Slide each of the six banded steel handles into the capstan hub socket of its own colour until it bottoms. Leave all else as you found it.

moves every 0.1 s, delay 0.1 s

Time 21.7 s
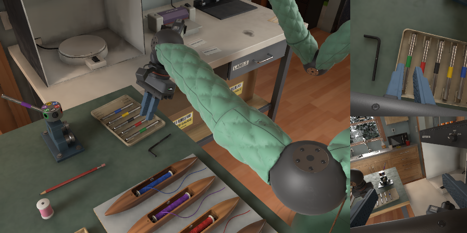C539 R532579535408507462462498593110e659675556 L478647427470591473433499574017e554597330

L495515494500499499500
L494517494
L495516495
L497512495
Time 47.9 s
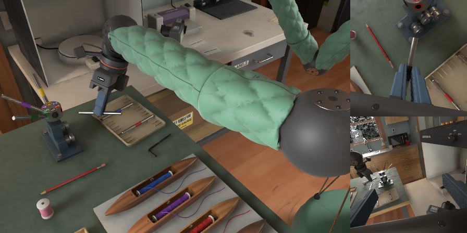C539 R532579535408507462462498593110e659675556 L448628408468592479531531590009e551566326

L487482479492524485500
L486484481494523484500
L484485482495522483500
L481487484496521484500
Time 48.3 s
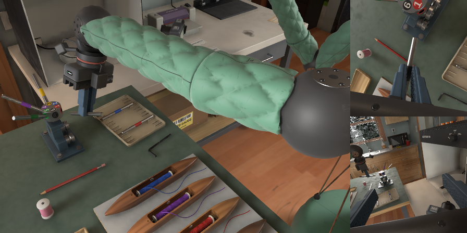C539 R532579535408507462462498593110e659675556 L441622400482596478566528570009e549561333

L480491488497518487500
L480495494498513491500
L481499499498508495500
L487503503499504498500
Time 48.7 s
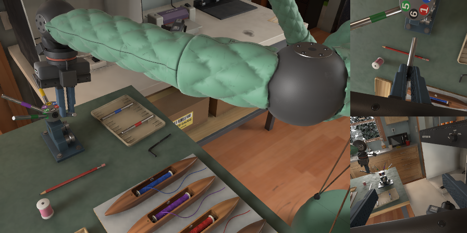C539 R532579535408507462462498593110e659675556 L432619396495597478584516551009e546560349

L493504504
L498502502
hold
hold
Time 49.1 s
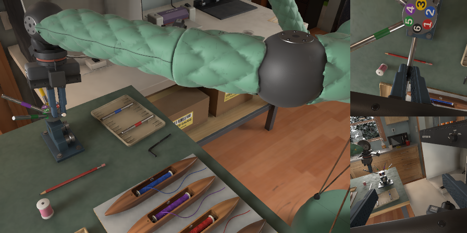C539 R532579535408507462462498593110e659675556 L429621398495597477586516549009e546561354

hold
hold
hold
L503498500
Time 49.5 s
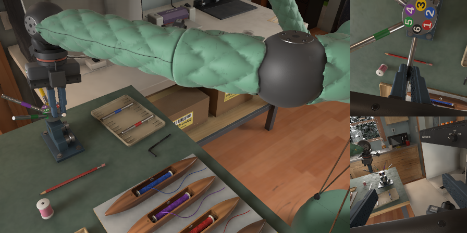C539 R532579535408507462462498593110e659675556 L429621398495597477586516549009e546561354

hold
hold
L502499499
L502499499
hold
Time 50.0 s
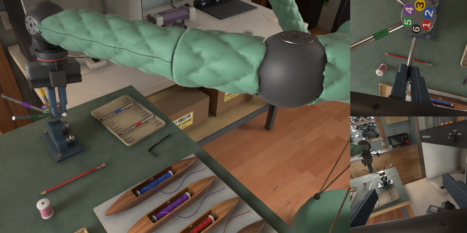C539 R532579535408507462462498593110e659675556 L429621398495597477585516549009e546562354

hold
L501499500
L500500501
L500501502500501500500
L501500501
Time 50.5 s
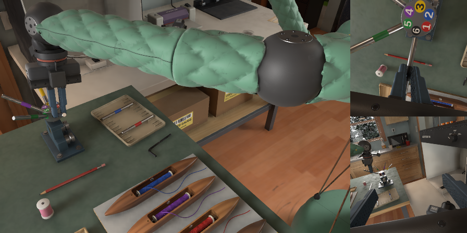C539 R532579535408507462462498593110e659675556 L428622399495597477586516549009e546562356

L501499501500500500500
L501498501
L501498502
L501498501
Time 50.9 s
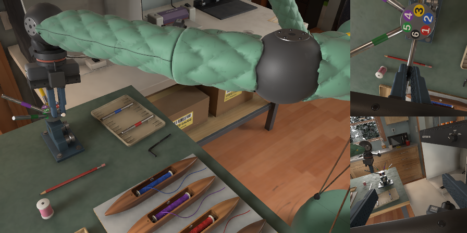C539 R532579535408507462462498593110e659675556 L428622399495597477586516549009e546562358

L501499501
L501499501
L501499501
L502499501
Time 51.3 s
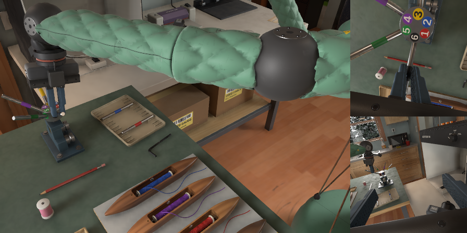C539 R532579535408507462462498593110e659675556 L427623400496597477586516549009e546562360

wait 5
L503497499
hold
hold
hold
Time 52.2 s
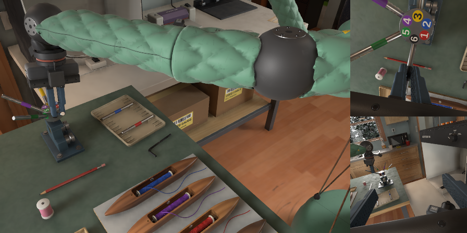C539 R532579535408507462462498593110e659675556 L427623401495597477586516549009e546562360

L502499501
L501501502
L500502504
L500502503
L501501503
